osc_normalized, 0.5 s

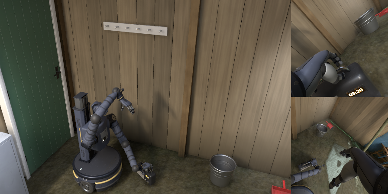R 371 37 938, 0 0 -100, 100 0 0, 96, tips 15 -12 123, 21 106 124, 4 106 125, -13 107 122, -28 104 102. L 573 137 181, 26 42 -87, -46 -74 -50, 28, tips 15 -25 124, 23 -68 125, 7 -68 125, -10 -40 66, -21 -39 60. Camera 1237 -1806 2150, -31 83 -46, 94 35 1

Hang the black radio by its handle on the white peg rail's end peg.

[0.000, 0.000, 0.000, 0.000, 0.000, 0.000, -1.00, 0.000, 0.000, 0.000, 0.000, 0.000, 0.000, 0.000, 0.000, 0.000, 0.000, 0.000, 0.000, 0.000, 0.000, 0.000, 0.003, 0.001, -0.001, 0.000, 0.000, 0.000, 0.74, 0.000, -0.056, 0.000, 0.001, 0.046, 0.001, 0.000, 0.047, 0.000, 0.000, 0.000, 0.000, 0.000, 0.000, 0.000]
